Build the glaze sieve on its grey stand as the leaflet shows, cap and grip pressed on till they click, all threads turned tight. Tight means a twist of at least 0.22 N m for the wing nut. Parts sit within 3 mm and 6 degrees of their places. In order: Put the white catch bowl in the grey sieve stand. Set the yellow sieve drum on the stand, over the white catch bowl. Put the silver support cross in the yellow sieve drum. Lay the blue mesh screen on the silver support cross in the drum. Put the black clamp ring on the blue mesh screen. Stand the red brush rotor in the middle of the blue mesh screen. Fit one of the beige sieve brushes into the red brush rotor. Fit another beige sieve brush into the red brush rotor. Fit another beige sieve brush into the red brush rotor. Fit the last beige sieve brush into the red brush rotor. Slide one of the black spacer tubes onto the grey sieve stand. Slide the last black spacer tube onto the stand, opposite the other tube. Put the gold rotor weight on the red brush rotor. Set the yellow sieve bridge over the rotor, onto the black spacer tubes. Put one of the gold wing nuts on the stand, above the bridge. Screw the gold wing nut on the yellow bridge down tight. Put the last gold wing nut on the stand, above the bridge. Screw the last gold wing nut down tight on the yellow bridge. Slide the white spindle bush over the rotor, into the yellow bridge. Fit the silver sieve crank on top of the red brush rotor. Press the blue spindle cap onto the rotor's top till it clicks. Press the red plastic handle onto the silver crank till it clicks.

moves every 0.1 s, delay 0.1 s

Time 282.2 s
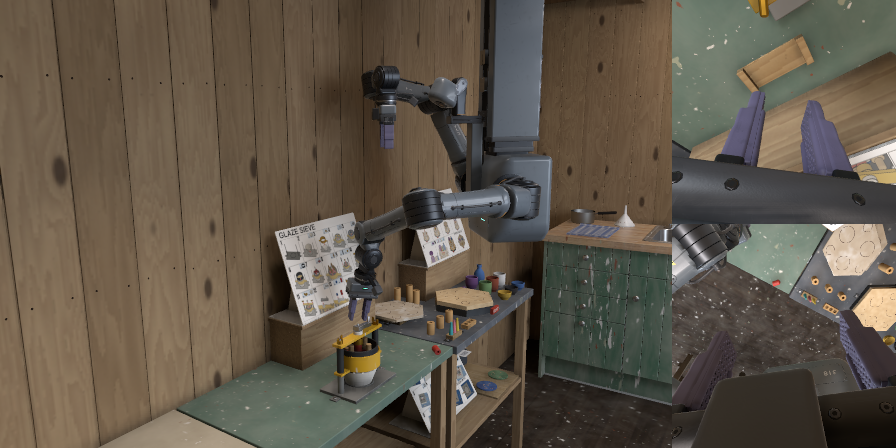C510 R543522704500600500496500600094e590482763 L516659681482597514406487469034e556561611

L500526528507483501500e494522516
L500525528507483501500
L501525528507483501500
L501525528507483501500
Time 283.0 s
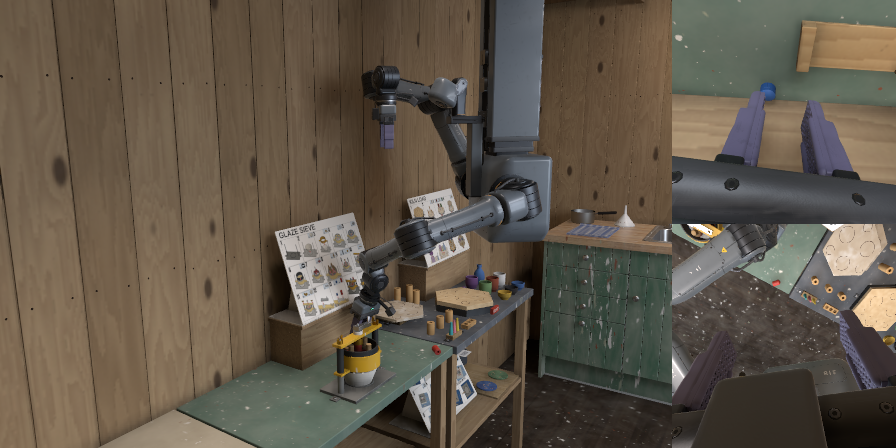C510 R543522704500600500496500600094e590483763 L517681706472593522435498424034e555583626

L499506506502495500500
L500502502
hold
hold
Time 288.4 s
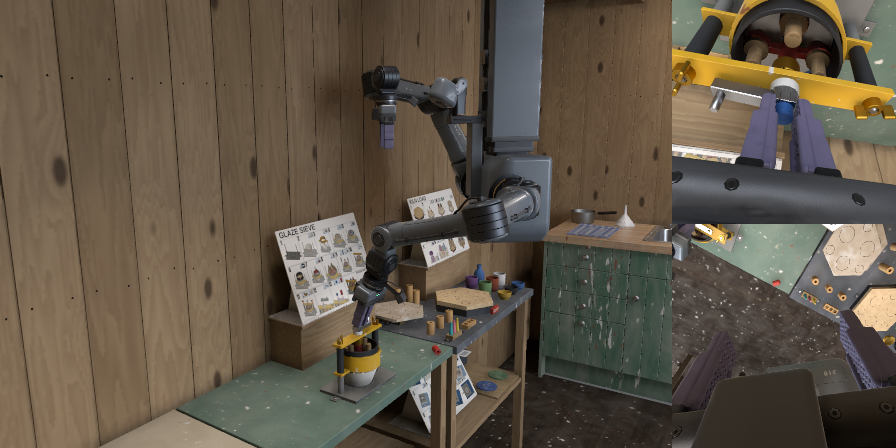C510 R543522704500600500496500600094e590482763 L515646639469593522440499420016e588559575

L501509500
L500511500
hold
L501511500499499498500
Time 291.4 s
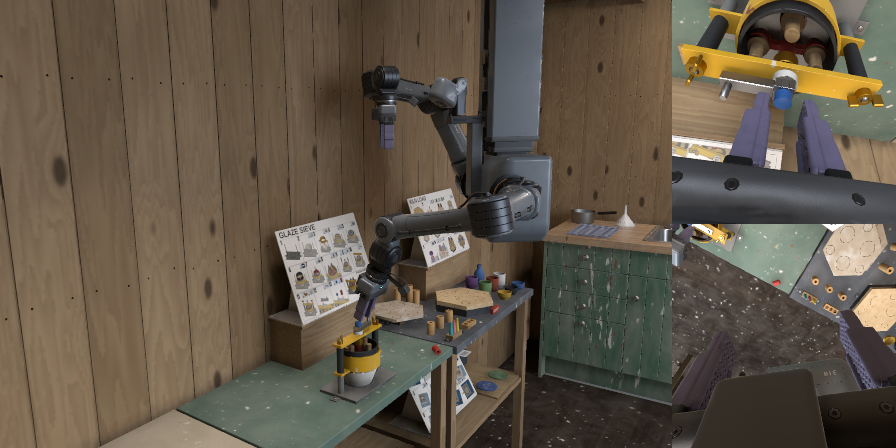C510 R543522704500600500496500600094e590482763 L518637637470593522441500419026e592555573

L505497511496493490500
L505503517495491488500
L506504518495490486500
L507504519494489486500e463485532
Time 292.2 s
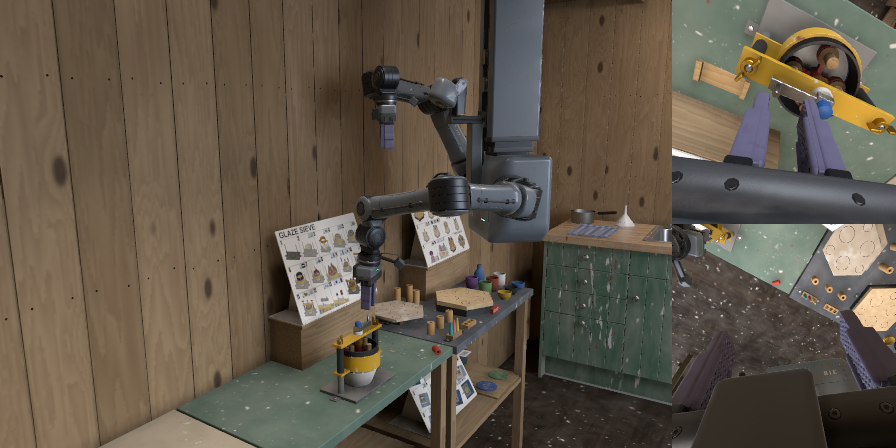C510 R543522704500600500496500600094e590483763 L523636649497600503463502407026e569546592

hold
hold
hold
B499500499
B492502492
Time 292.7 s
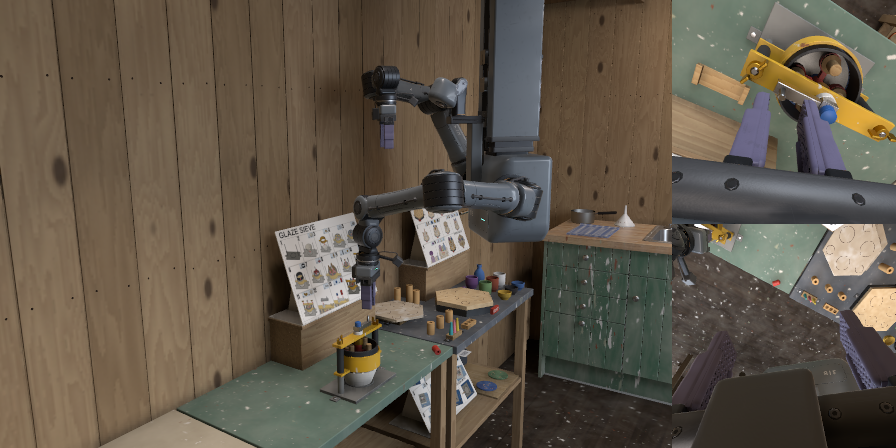C510 R543522704500600500496500600094e590483763 L524637650500600501466501406026e567545595

B480504478
B466508463
B455511451
B447513442
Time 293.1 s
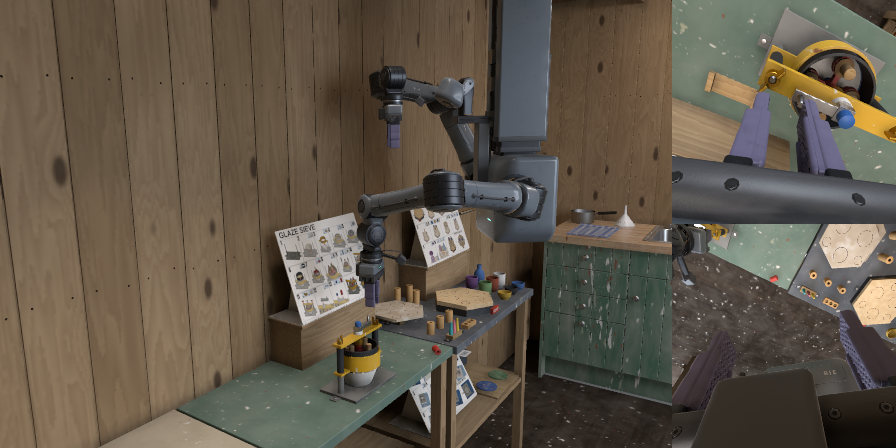C510 R553522710500600500504500600094e610483765 L530636658500600501458501409026e570545601

B443514438
B444514439
B449513445
B458510453
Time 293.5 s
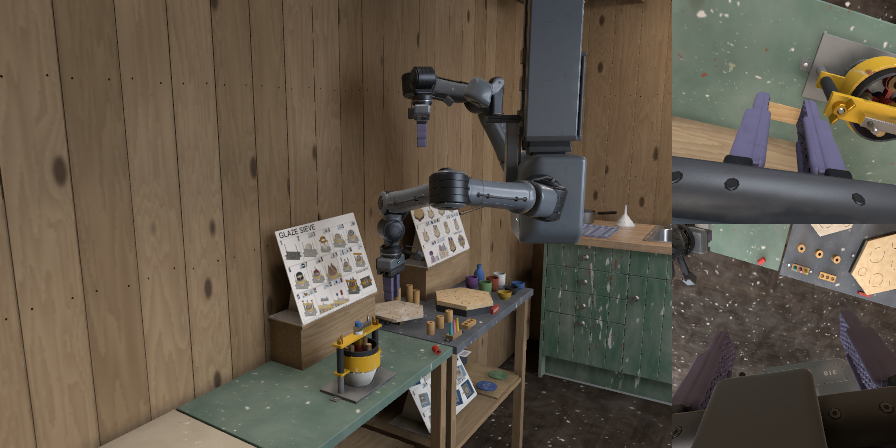C510 R577522719500600500520500598094e637483765 L545637671501600501444501417026e574545608

B469507466
B483504481
hold
hold
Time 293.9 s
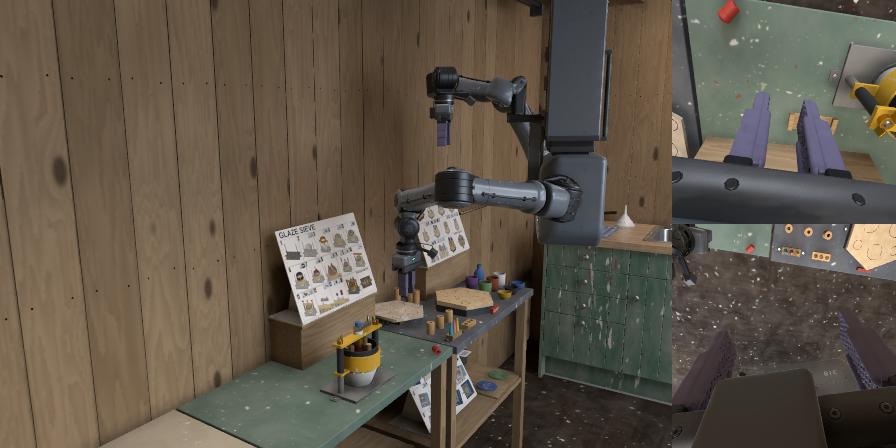C510 R593522723500600500531500595094e658483762 L556637679501600501435501424026e578545612

hold
hold
hold
L502493501499501500500e501490502
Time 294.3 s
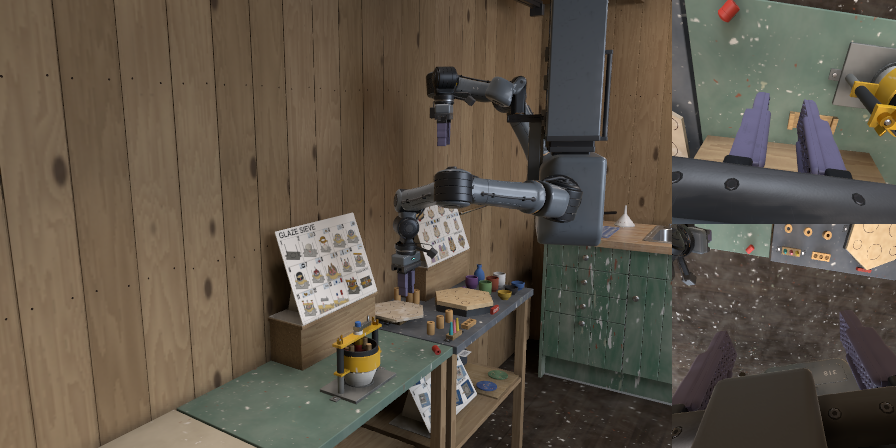C510 R592522723500600500531500595094e657483762 L555637679501600501435501424026e577545612

L504489503498503500511e501481508
L507500506496506499500e498483517
L511517508494509498500e494491527
L515528510492512498500
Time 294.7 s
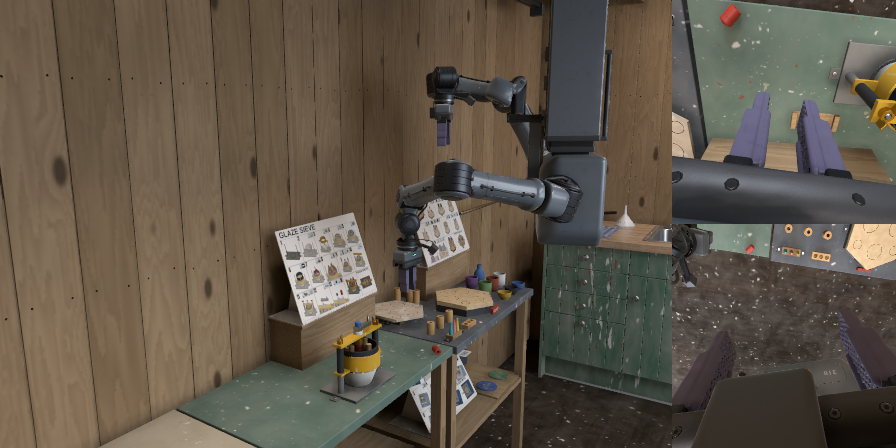C510 R592522723500600500531500595094e657483762 L558636680501600496430498428026e577539620

L517534512491513497500
L518537512491514496500
L518537512491514496500
L518536512491514496500e496519545
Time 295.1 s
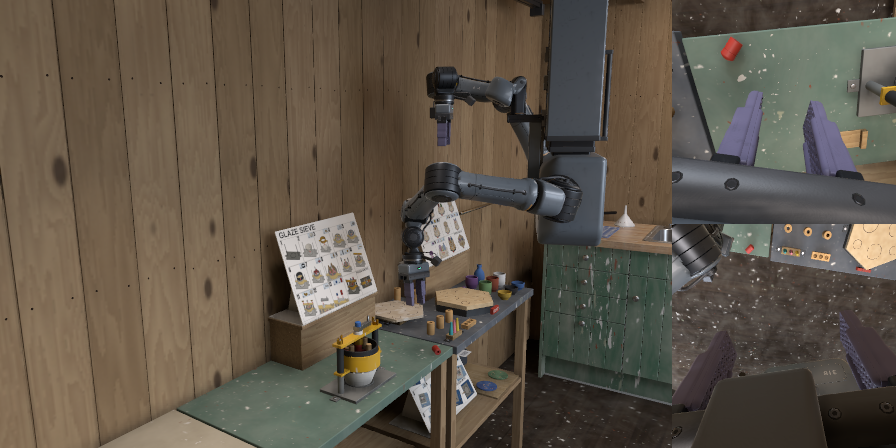C510 R592522723500600500531500595094e657483762 L565651685504598482417493445037e573546638

L518536513491514495500e499522546
L518536513492513494500e503526546
L518536512492513494500e505527544
L517535512492513494500e509529545
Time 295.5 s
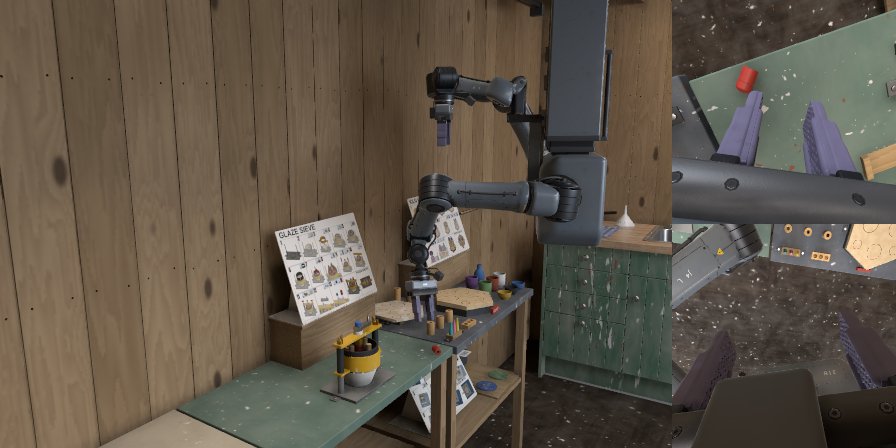C510 R592522723500600500531500595094e657482762 L574667691507594468407494464037e575557658

L517533512492512494500e513529543
L513526509494509495500e512524534
L508517506496506496500e510515522
L503508502498503498500
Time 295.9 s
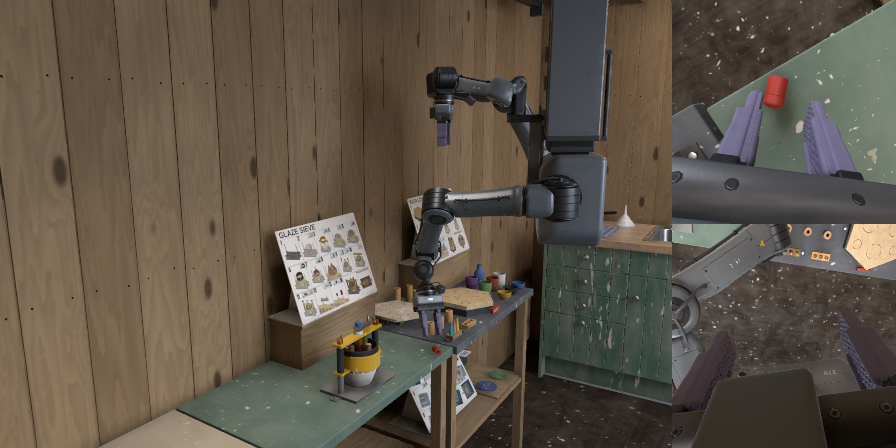C510 R592522723500600500531500595094e657483762 L580680695508590457402499480037e580567673

L501502501
hold
hold
L502509496
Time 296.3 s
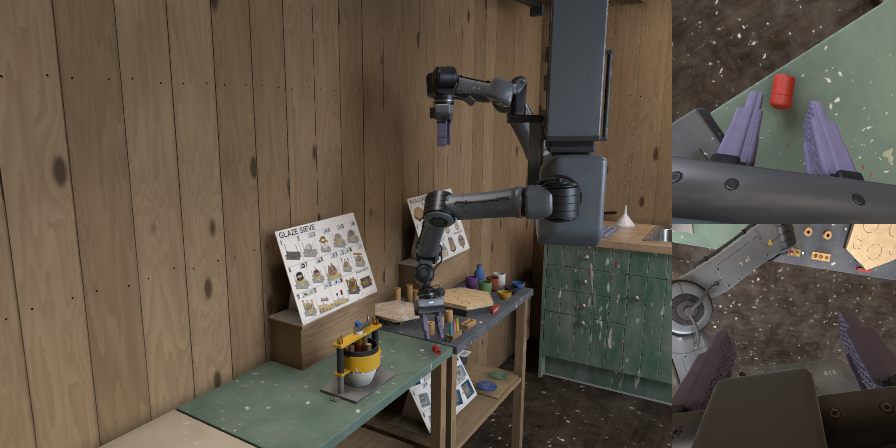C510 R592522723500600500531500595094e657483762 L581682695509589456402500481037e581568674

L503517492
L504521489500501500500
L502518491
L501511495
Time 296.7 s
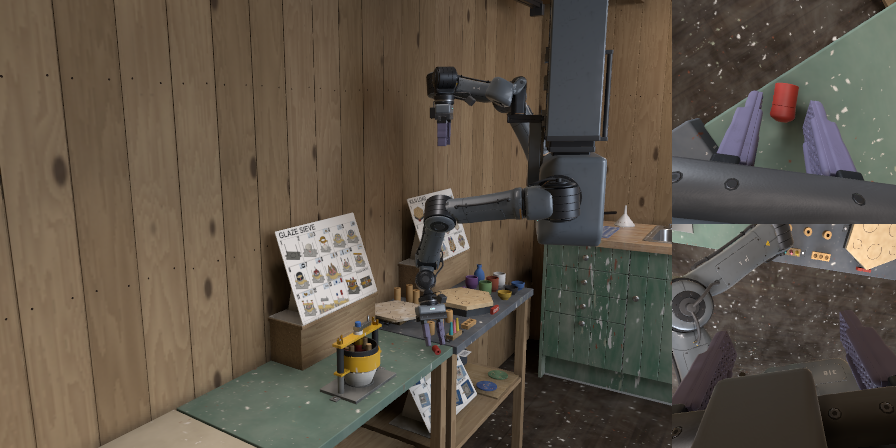C510 R592522723500600500531500595094e657483762 L582689692508589455402500482037e581573673

hold
hold
L500500499500500500462
hold
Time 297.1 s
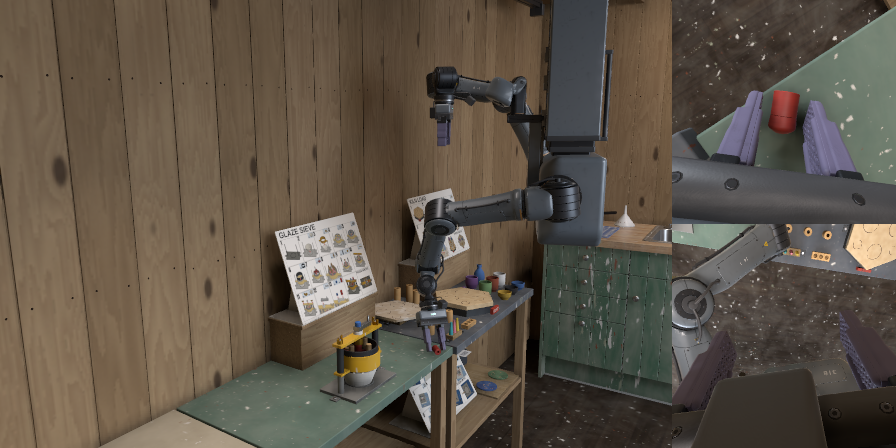C510 R592522723500600500531500595094e657483762 L582690691508589456402500482037e581574672

L500500500
hold
hold
hold
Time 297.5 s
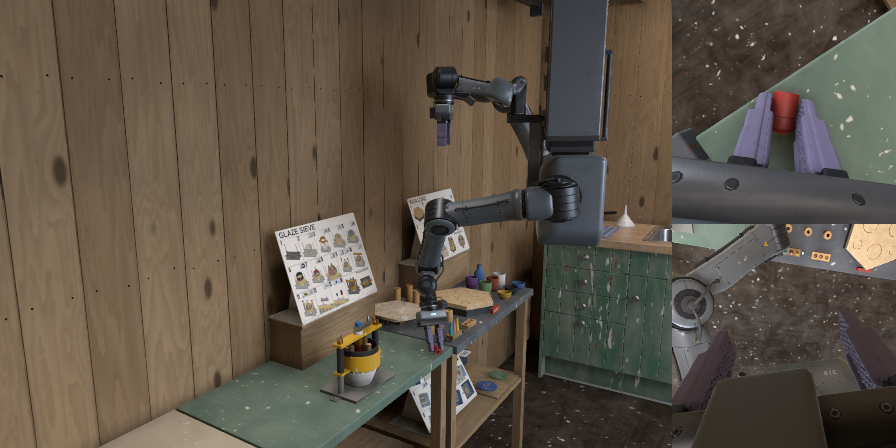C510 R592522723500600500531500595094e657483762 L582690691508589456402500482022e581574672

hold
hold
L499490499501500501500
L496480497503500501500
L487475491509500501500
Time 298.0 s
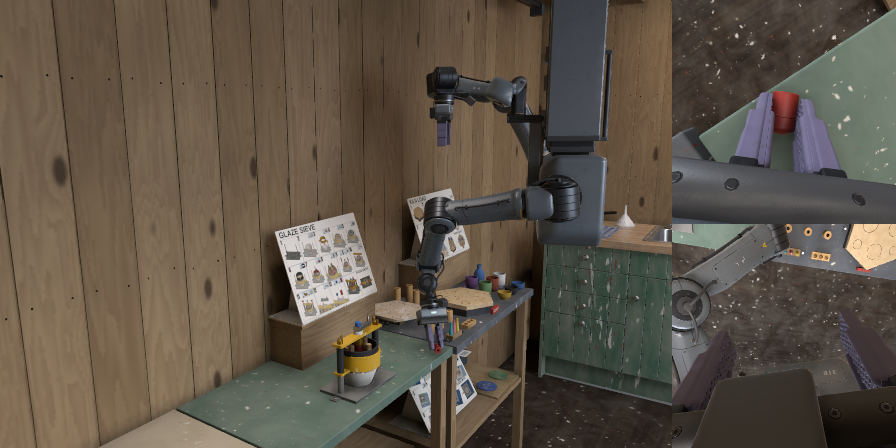C510 R592522723500600500531500595094e657483762 L581686690507590458402499482021e579570669

L480474486514500502500
L476474483517500503500e486474432
L475475483518500503500e492480426
L475476483518500504500e500488424
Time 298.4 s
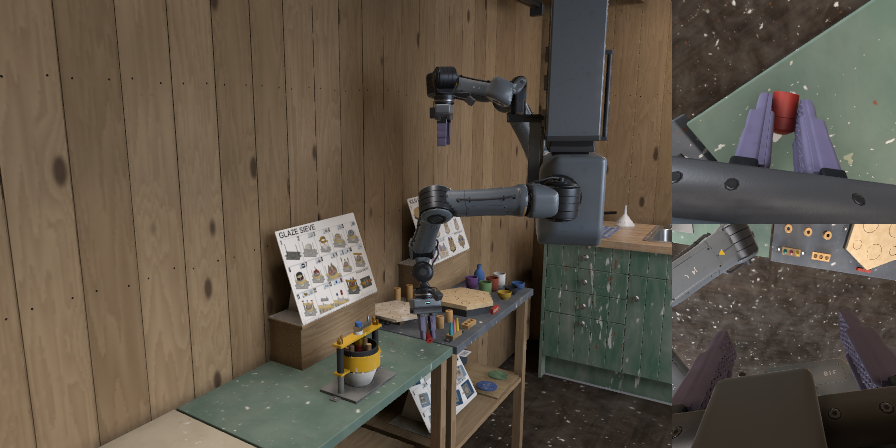C510 R592522723500600500531500595094e657482762 L571675684504598481402500483021e572559642

L476476483519501504500e508491423
L475476482519501504500
L474476483518500504500
L475476483518500504500
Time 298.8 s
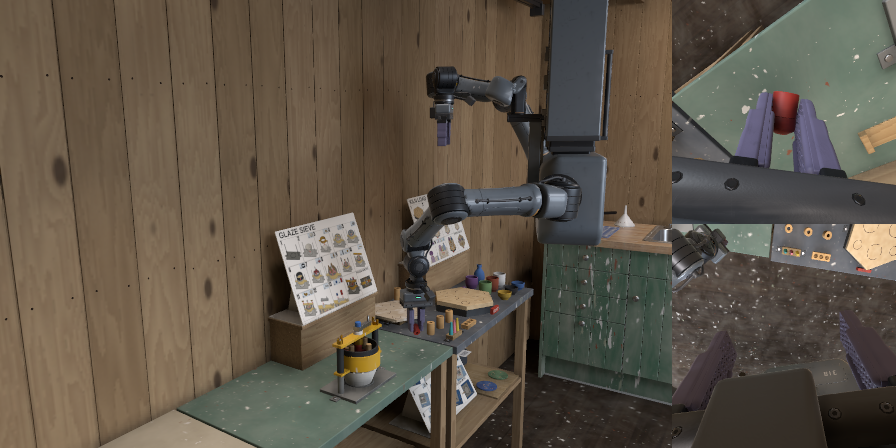C510 R592522723500600500531500595094e657482762 L560664676498600509401500483021e577555610

L475475483518501504500
L475474482518501504500
L475474483519500504500
L475474482519500504500
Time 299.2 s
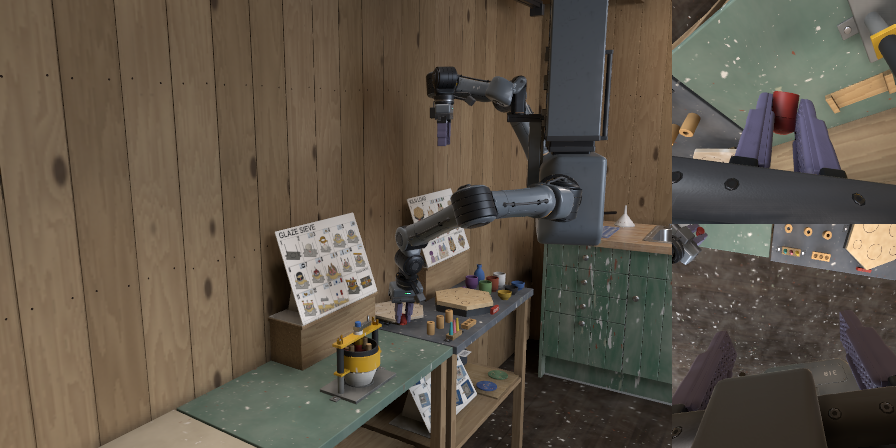C510 R592522723500600500531500595094e657482762 L550654670494594533401499484021e586554592

L475474482518501504500
L475475483518501504500
L475476483518500503500
L475478482519500504500
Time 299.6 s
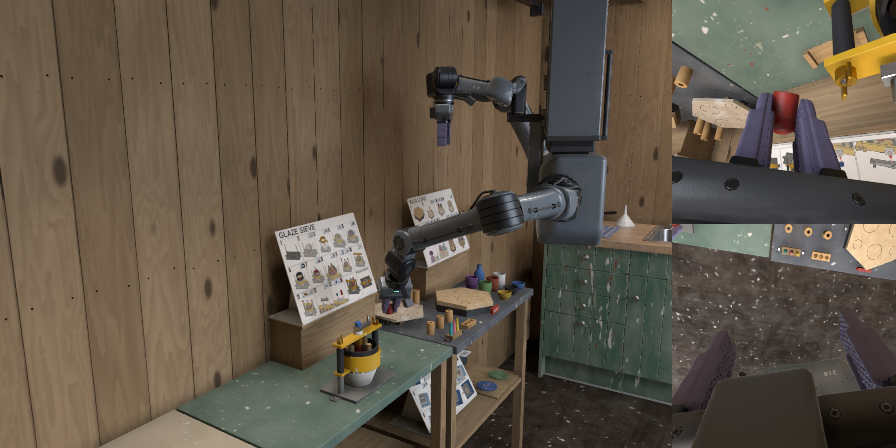C510 R592522723500600500531500595094e657482762 L537641662489579560401499485021e600556576

L475481481519500504500
L476485482517500504500
L478489484516500504500
L484496487512500503500
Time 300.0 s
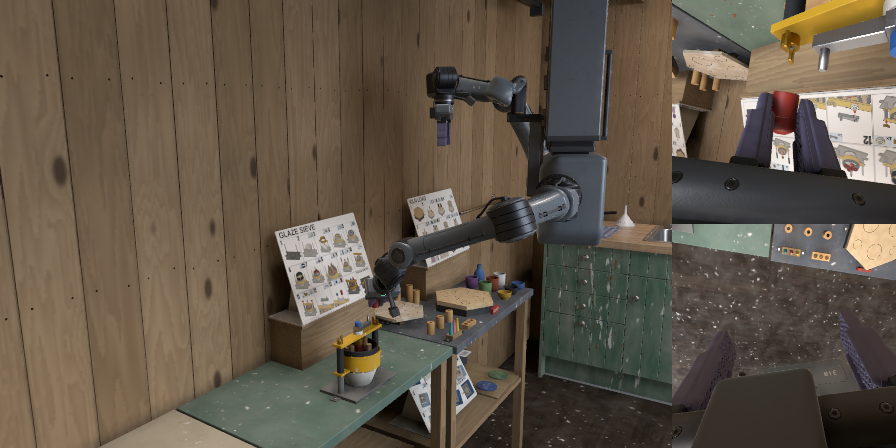C510 R592522723500600500531500595094e657482762 L526634654486559579401497485021e603560573

L489502490508500502500
L494503496505500501500
L499502499
hold
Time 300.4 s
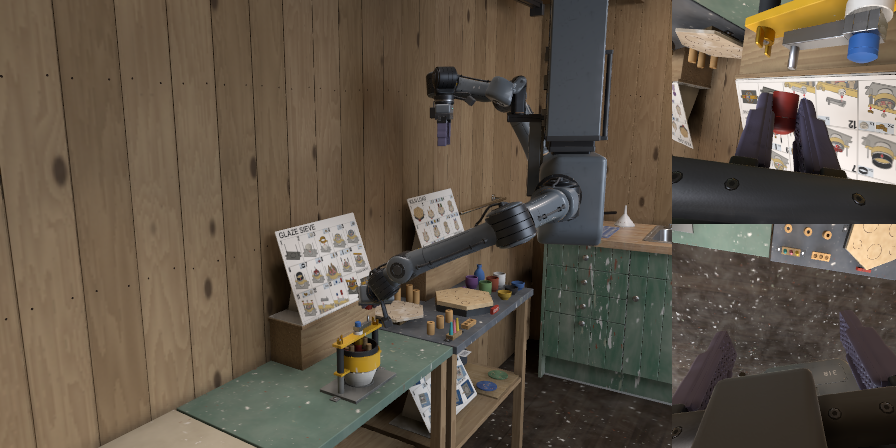C510 R592522723500600500531500595094e657482762 L523635652485552584401497484021e603562573

hold
L500505499499502500500
L499511498499503500500
L499514499500502500500
